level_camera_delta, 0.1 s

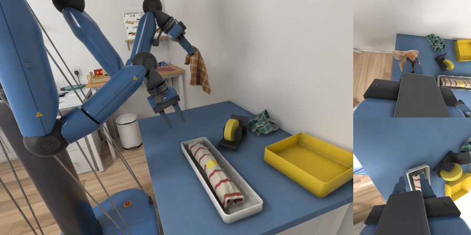R -32 283 575, 32 94 9, 91 -33 26, 40. L 54 70 835, 62 77 15, 21 2 -98, 9. Base. Camera 397, -4 42 91, 100 10 0

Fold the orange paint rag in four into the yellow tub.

R500500500 L500500500500500500497 B500500500
